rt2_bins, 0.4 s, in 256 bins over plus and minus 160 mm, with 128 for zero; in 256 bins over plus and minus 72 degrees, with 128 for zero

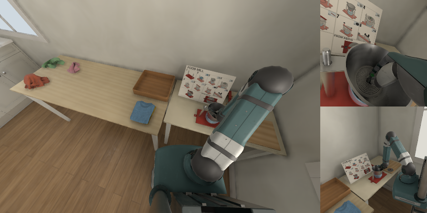R 459 -266 91, 25 11 -96, 57 -82 6, 1, tips 15 35 124, 16 56 126, 7 45 63. Base. Head 2 56. Camera 11 175 864, 55 2 -83, 3 -100 0

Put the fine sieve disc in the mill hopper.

0 128 128 128 128 128 128 233 126 114 131 126 143 132 128 128 128 128 128 128 128 128
